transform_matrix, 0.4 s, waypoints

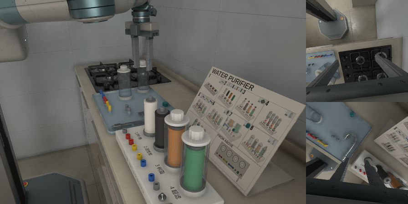R 546 -319 283, 0 -1 -100, 47 -88 1, 54. L 381 415 452, 0 0 -100, 0 100 0, 128. Base. Camera 239 -1180 532, 34 85 -40, 93 -38 -1
right matrix: 0.884 0.468 0.005 0.546 0.468 -0.884 -0.007 -0.319 0.001 0.008 -1.000 0.283; gripper: 0.054
left matrix: -1.000 -0.002 -0.002 0.381 -0.002 1.000 0.001 0.415 0.002 0.001 -1.000 0.452; gripper: 0.128
base: 0.000 0.000 0.000

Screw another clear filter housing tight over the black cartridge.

right matrix: 0.686 0.728 -0.001 0.553 0.728 -0.686 0.002 -0.148 0.001 -0.002 -1.000 0.278
left matrix: -1.000 -0.002 0.000 0.381 -0.002 1.000 0.001 0.415 0.000 0.001 -1.000 0.452
